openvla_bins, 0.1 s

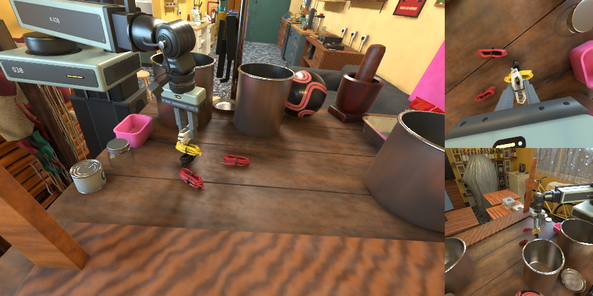R -102 -48 635, -1 73 68, -91 -29 30, 26. Camera 447, 7 -81 -58

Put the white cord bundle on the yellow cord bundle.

127 134 132 128 128 128 37
